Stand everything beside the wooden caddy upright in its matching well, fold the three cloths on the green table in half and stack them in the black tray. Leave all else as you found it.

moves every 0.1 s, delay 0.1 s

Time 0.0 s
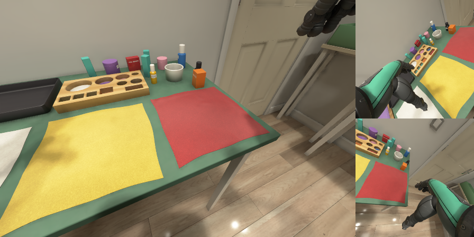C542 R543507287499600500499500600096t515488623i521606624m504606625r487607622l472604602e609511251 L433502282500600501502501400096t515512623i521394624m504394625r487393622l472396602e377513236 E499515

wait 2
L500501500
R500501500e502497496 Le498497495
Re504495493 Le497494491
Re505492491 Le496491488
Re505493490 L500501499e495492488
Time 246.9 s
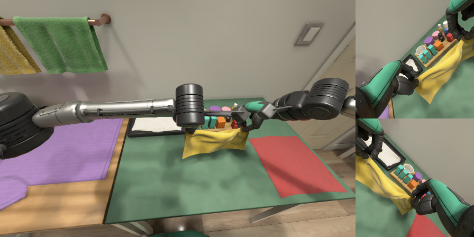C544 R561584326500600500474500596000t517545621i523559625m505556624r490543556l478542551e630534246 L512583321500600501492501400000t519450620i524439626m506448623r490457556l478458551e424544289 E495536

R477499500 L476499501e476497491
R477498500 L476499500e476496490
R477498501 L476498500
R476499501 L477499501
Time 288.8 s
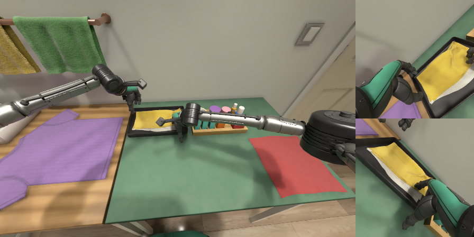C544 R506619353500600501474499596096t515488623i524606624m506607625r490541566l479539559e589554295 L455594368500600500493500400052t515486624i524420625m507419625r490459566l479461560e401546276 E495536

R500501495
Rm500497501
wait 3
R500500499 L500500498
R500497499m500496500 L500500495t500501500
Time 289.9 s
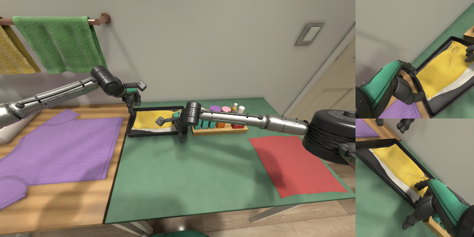C544 R506617352500600500474500596096t515488623i524606624m506603625r490541566l479539559e590553294 L455594364500600500493500400053t515487624i524419625m507419625r490459566l479461560e399546274 E495536

R501472491499499499500 L502501467
R503474482t500502501i500499500e510487498 L503502464499501500500t500502500i500498500m500498500
R505480474i500499501m500498500e513489495 L503501462
R506487469t500503501i500498500e514493493 L503502462t500502500i500498500m500498500
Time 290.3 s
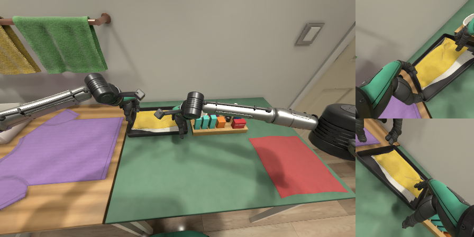C544 R507606348500600500473500596096t515489623i524603625m506605625r490541566l479539559e592549294 L456595352500600501492501400057t515489624i524417625m507417625r490459566l479461560e393546267 E495536

R507491466t500506502i500501500m500499501e514497492 L503501462
R507492466499500500500t500514503i500496502m500495501r500500498l500500498e514498492 L504502462t500502500i500498500m500498500
R510492467t500502500i500497500m500496500r500499500l500500501e515497491 L506502463
R514492470t500505501i500495501r500500499l500500499 L510502464t500502500m500498500
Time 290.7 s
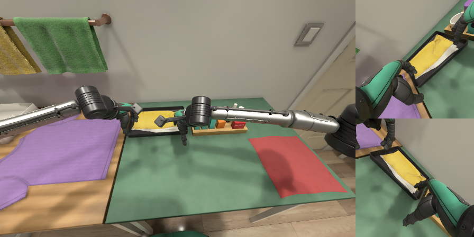C544 R509602334500600500473500596087t515499626i524601626m506601626r490541565l479539558e600547290 L458596335500600500492500400061t515491624i524415625m507415625r490459566l479461560e386546259 E495536

R522494476t500495498i500503499m500501499r500500501l500500501 L518501468t500502500i499498500
R529496483t500499499i500504498m500497499r500500501 L526501474t500502500m500498500e505501508
R534498491t500499499m500497500 L533502483i500498500
R536499497t500501499m500496500 L536501491t500502500m500498500
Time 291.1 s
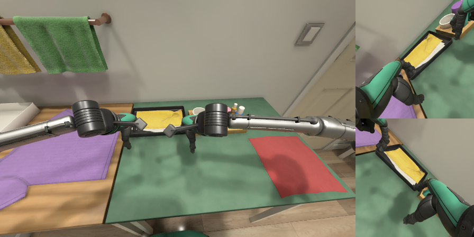C544 R517599325500600500473500596086t515497625i523597627m506599625r490540565l478539559e607546285 L464596324500600500492500400065t515493624i523413625m507414625r490459566l479461560e387547258 E495536

R536500500499500500500t500501500 L538501495
R536500501t500502500i501501498m500498500 L538501498i500499500
R536500501t500504501i500504499m500498500 L539501498
R536500500t500512501i500502500m500495500r500500498l501500498 L539501498t500501500i500499500m500499500e530505527
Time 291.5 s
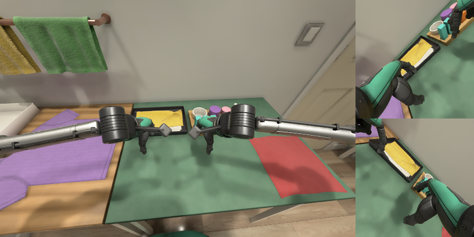C544 R531599325500600499473501596083t515498624i523596627m506595625r490540566l478539559e618543273 L478597321500600500492499400068t515495624i524412625m507412625r490459566l479461560e395550269 E495536

R536500500t500501500i500501499m500499500r500501500l501500500 L539501497i500499500
R536500500t500499499i500496499m500499500r500500501 L538501498t500501500i500499500m500498500
R536500500t500498499i500498499m500499500r500500501l500500501 L538502497i500499500
R535499500t500508500i500503499m500494500r500500499l500500499 L537501498t500501500i500499500
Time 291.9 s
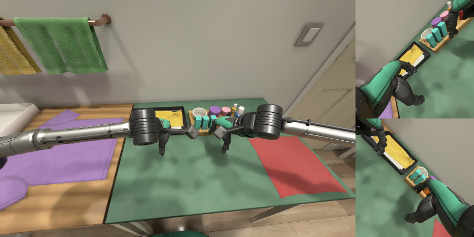C544 R547599325500600499473501596076t515502625i523595627m506593625r490540566l479539559e627539257 L496598320500600499492499400070t515495624i524411625m507410625r490459566l479461560e411554281 E495536

R532499501t499500500i500504499m500499500r499500500l500500501 L535501498i500499500e531503516
R529500501t500498500i500498499r500500501 L531500498t500501500i500499500e529501514
R524500500i500497499r500500501l500500501 L525500498e523501510
R519500500i500496500 L520500499e519502507
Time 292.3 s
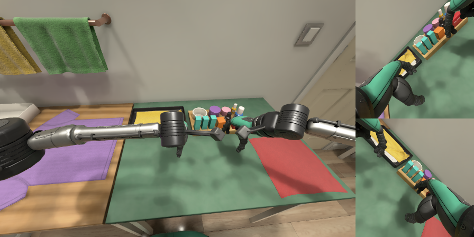C544 R560599325500600499473501596074t515504625i523596626m506591625r490540566l479539560e630536246 L509599320499600499492499400071t515496624i524410625m507410625r490459566l479461560e423555287 E495536

R512499500t500502500i500499500m500499500 L514500499
R507500500t500508500i500496501m500496500r500500497l500500498 L508501499
R503500500t500499500i500498500m501500500r500500499l500500499 L503500500
Rt500497500i500498500m500501500 L501500500
